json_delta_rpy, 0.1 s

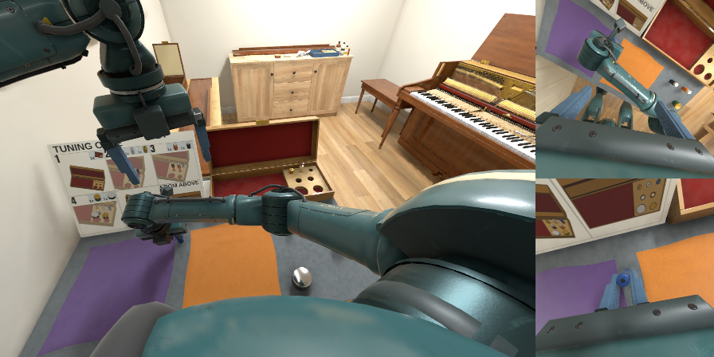R 514 46 49, 27 -9 -96, -31 -95 0, 18. L 416 -28 371, 0 0 -100, 0 -100 0, 110. Base. Camera 101 -41 594, 63 -36 -69, -50 -87 0

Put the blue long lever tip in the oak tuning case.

{"right": {"position": {"x": -0.1, "y": 0.1, "z": 1.2}, "grip": 0.11}}
